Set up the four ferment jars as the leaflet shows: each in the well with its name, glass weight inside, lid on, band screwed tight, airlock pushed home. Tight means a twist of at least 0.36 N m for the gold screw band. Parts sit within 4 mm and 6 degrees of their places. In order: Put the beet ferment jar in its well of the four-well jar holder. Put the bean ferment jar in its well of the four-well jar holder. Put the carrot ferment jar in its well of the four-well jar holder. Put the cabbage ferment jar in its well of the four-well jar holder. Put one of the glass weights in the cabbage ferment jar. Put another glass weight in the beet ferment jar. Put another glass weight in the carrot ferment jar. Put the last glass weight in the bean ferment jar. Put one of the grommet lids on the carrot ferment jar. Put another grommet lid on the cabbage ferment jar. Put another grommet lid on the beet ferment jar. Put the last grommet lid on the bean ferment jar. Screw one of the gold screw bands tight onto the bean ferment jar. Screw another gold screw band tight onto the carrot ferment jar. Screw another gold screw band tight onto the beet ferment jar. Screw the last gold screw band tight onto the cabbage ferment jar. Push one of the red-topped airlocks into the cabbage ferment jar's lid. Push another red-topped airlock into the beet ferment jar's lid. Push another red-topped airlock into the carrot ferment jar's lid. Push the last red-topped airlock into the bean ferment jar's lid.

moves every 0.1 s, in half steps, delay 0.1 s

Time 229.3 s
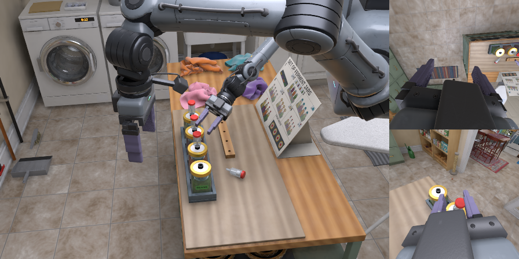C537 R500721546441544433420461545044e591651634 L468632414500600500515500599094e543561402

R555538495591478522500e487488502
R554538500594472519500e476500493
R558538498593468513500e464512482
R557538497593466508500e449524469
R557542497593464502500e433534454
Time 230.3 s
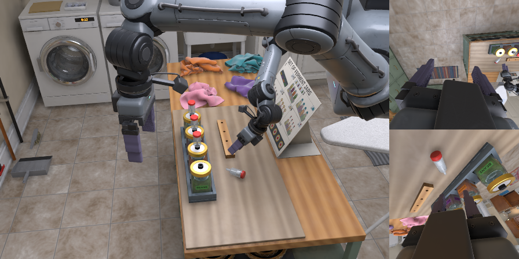C537 R530747546448583518446484417044e574666616 L468632414500600500515500599094e543561402

R516588496521492493500
R503560503
R501530501
hold
R501502501
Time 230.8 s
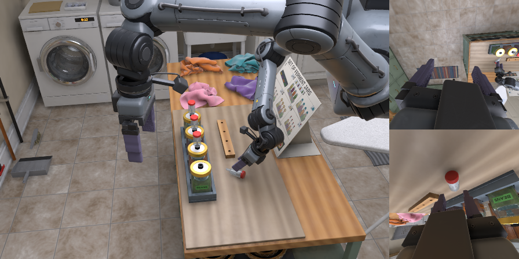C537 R533764545450582528451500413044e566673603 L468632414500600500515500599094e543561402

hold
R500500500
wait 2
R499512496500502500500
R499528493
R500540494
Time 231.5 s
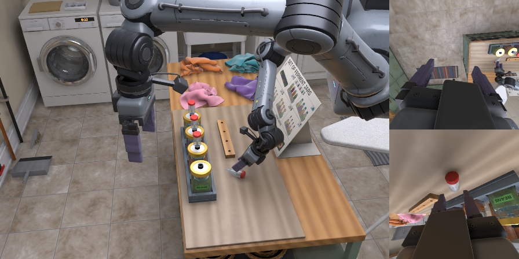C537 R533765545450582528450500413044e566673602 L468632414500600500515500599094e543561402

R499544499
R500536500
R500520500
hold
hold
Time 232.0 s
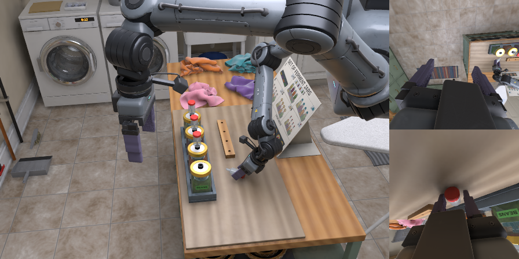C537 R533775544450582528450500413044e561673596 L468632414500600500515500599094e543561402

R500500500
hold
R500500500501500501460
R500500500500500500460
R501500499500500500460
hold
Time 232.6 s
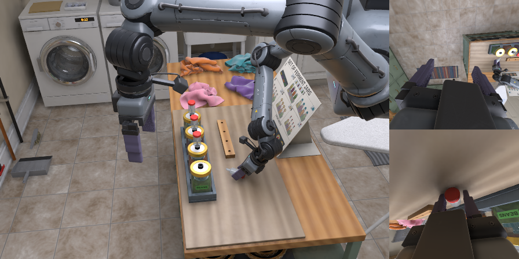C537 R533775544450582528450500413036e561673596 L468632414500600500515500599094e543561402

R500500500500500500469
hold
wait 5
R501462499
R499422496496502499500
R487402493482508496500
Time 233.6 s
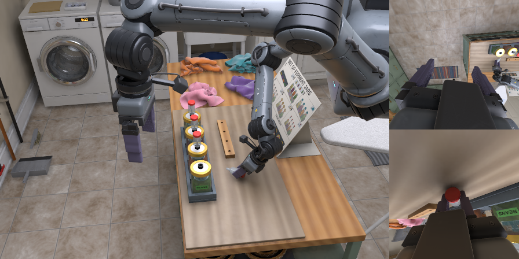C537 R533772544450582528450500413030e562673598 L468632413500600500515500599094e543561402

R473396485466514495500e564508552
R455400475446522489500e544500538
R440410464429532481500e524486535
R433426460419538471500
R432438455415538464500
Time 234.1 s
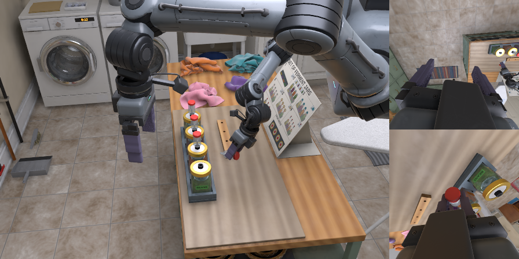C537 R524745538461592500435473429029e575673611 L468632414500600500515500599094e543561402

R432442452416538457500
R432440452419538451500e477492492
R430440454425536445500e463494478
R435444458429530444500
R449472466443522452500
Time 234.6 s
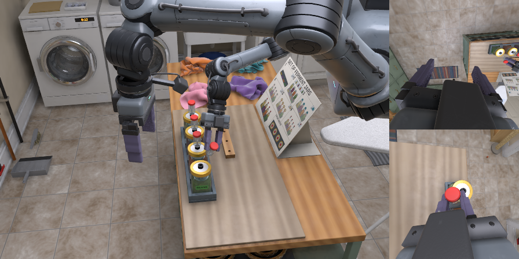C537 R505729526489580441405475483029e571670611 L468632414500600500515500599094e543561402

R464504479463514466500
R483518489481506482500
R494518497
R500512500500502500500
R500506500
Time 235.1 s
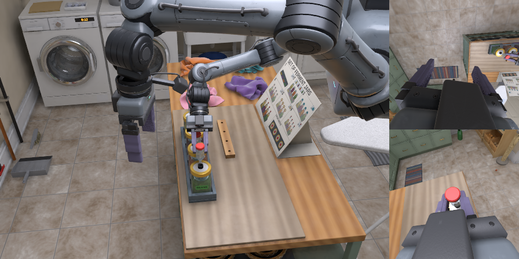C537 R497728521501559419400500499029e564671602 L468632414500600500515500599094e543561402

hold
hold
hold
hold
R500504500
R500510500500500497500
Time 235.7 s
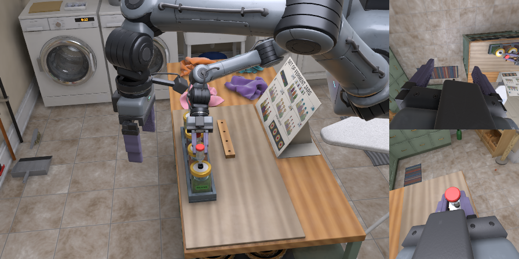C537 R497729521500559419400499500029e564672602 L468632414500600500515500599094e543561402

R500512500
R500510500
R500510500
R500510500
R500510500
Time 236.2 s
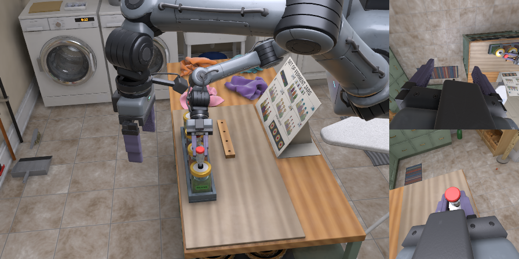C537 R497732521501559419400501500029e564672601 L468632414500600500515500599094e543561402

R500512500
R500512500
R500510500
R500510500
R500512500
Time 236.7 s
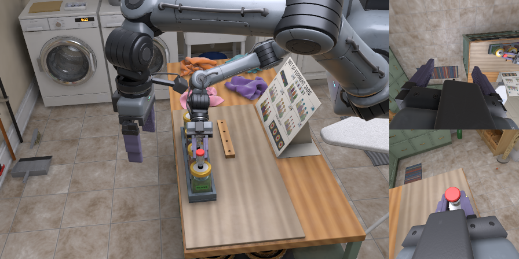C537 R497735521501559419400501500029e563673600 L468632414500600500515500599094e543561402

R500508500
R500510500
hold
R500500500500500500500
R500500500501500501500
hold
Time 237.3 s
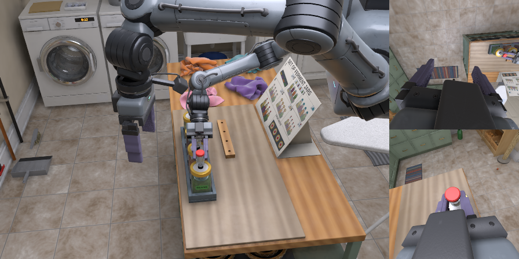C537 R497735521501559419400501499029e563673599 L468633414500600500515500599094e543561402

hold
R500500500
hold
R500500500500500500515
hold
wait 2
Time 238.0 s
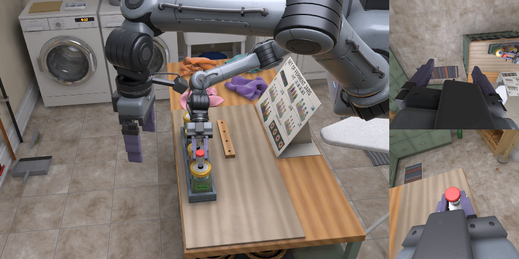C537 R497735521501559419400500499038e563673599 L468632414500600500515500599094e543561402

hold
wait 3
R500460500500500500540
R500416503500500500540
R499400521500500500540e505468541
R499402541500500500540e503452554
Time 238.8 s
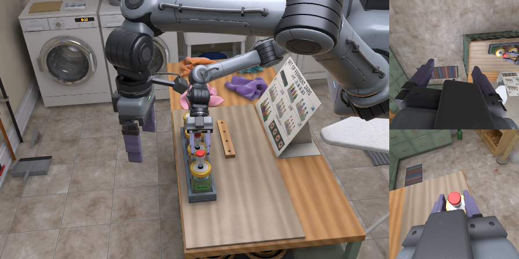C537 R497726521501559419400500499044e564671603 L468632414500600500515500599094e543561402

R501412568500500500540e505438566
R501430585500500500537e510440564
R501458579e510452547
R499482558e506462531
R500494531
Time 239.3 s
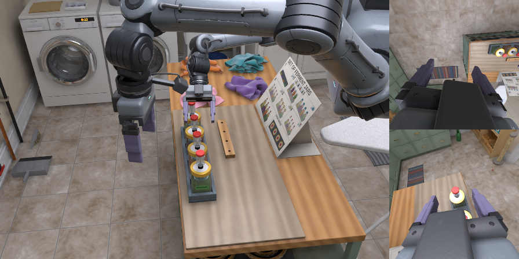C537 R497705539500560420400500500084e566657618 L468632414500600500515500599094e543561402

hold
hold
hold
hold
hold
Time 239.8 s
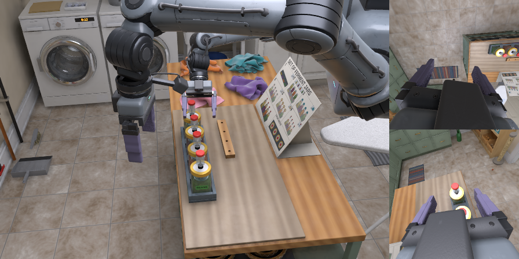C537 R497704543500559419400500500094e567654620 L468632414500600500515500599094e543561402

hold
hold
hold
hold
hold
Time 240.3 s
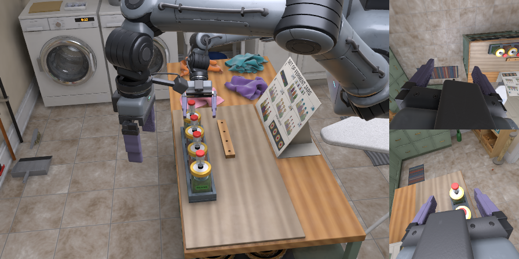C537 R497704543500559419400500500094e567654620 L468632414500600500515500599094e543561402

done
